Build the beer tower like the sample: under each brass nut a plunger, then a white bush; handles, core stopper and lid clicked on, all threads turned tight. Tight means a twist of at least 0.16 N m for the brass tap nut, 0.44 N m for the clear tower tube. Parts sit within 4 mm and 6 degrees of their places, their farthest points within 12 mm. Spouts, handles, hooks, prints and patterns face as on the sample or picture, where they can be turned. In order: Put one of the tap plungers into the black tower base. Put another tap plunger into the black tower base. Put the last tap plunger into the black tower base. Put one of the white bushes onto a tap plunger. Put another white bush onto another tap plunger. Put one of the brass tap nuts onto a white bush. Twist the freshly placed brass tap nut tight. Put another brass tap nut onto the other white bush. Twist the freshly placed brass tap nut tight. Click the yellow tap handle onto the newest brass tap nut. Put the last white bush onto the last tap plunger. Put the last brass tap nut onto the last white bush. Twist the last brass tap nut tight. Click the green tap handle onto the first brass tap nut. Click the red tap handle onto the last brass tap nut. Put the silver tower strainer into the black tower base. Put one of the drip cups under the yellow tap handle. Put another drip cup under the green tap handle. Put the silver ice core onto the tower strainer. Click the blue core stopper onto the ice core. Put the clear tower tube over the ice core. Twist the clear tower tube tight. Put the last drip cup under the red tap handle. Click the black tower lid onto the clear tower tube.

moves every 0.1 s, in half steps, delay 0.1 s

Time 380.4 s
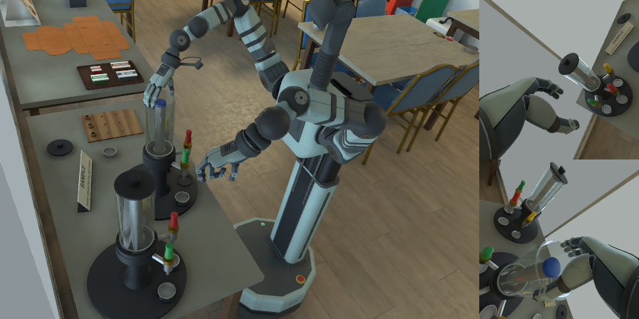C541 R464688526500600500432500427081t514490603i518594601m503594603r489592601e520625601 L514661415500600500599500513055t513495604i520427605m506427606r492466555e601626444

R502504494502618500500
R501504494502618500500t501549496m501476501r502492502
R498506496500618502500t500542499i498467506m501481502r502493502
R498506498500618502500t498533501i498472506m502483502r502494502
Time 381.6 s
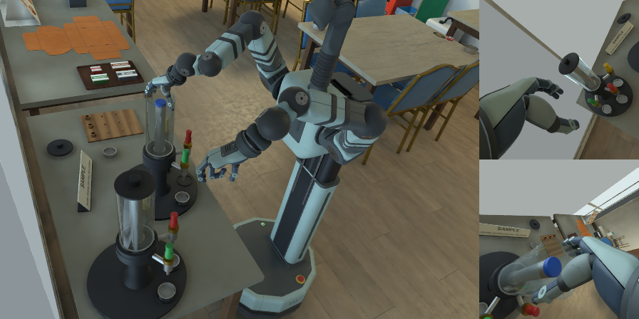C541 R462688525500600500421500562081t513486602i519600599m503598601r489594600e530624553 L514661415500600500599500513055t513495604i520427605m506427606r492466555e601626444

Rt500493497i499505495m500508494r501508495
Rt500489493i499509492m501510492r501511492
Rt500489491i500508492m501507494
Rt499495495i500504497m501502498r500504497
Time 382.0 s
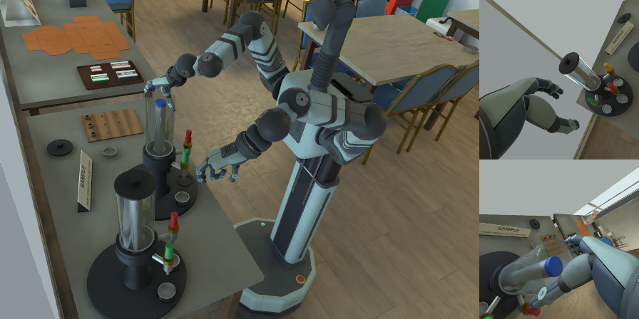C541 R463688524500600500421500562081t513476596i518607592m503607594r489605593e530624552 L514661414500600500599500513055t513495604i520427605m506427606r492466555e601626444

Rt499500499i500499501m500499501
Ri500497503m500497502r500498502
Ri500496503m500497502
Rt500501501i500497503m500497503r500498502
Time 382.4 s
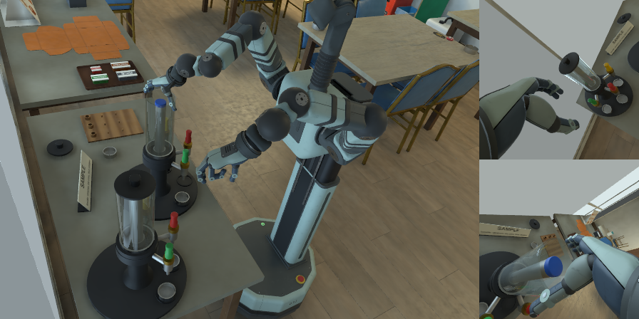C541 R463688524500600500421500562081t512476595i518606593m503605595r489605593e530624552 L514661415500600500599500513055t513495604i520427605m506427606r492466555e601626444

Ri500497503m500498502
Ri500497502
R502498504500476500500
R504498504502430500500
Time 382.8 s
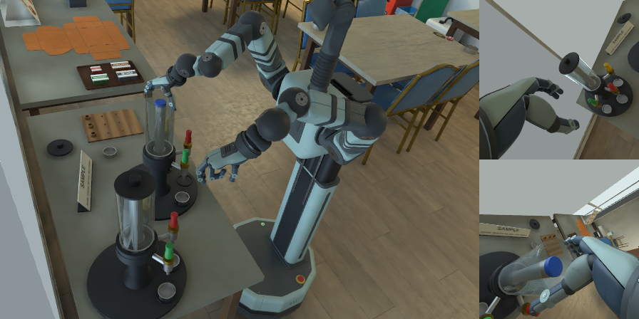C541 R462688524500600501418500557081t512476596i517602596m503603597r489603594e530623554 L514661414500600500599500513055t513495604i520427605m506427606r492466555e601626444

R507496507500398500500
R509498507498386500500
R507498507498384500500
R504498504500384500500
